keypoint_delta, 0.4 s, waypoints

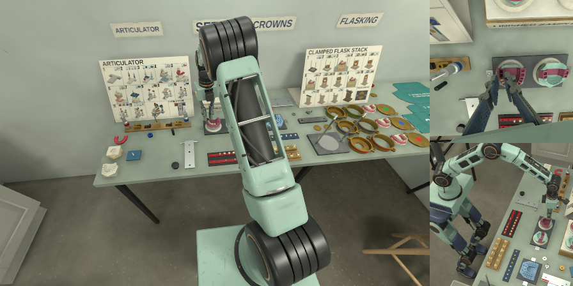R -34 595 632, 0 100 0, 95 0 32, 16. Base. Camera 674, 0 79 61, 100 0 0

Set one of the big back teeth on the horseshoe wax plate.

R529489429506500488493500511 B500500500
